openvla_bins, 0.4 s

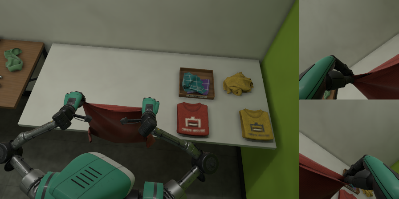R -12 41 1270, 1 16 99, 9 -98 16, 0, tips 16 46 125, 23 56 127, 4 53 126, -13 47 122, -27 49 109. L -331 13 1281, 2 14 99, -10 99 -14, 0, tips 15 -47 125, 23 -56 127, 8 -56 128, -12 -47 121, -28 -49 110. Base. Camera 2262, 2 -57 -82

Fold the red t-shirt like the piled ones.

127 156 174 117 128 129 0 128 128 128 128 128 128 128 128 128 128 128 128 128 128 128 127 157 173 115 127 129 1 128 128 128 128 128 128 128 128 128 128 128 128 128 128 128 128 128 128
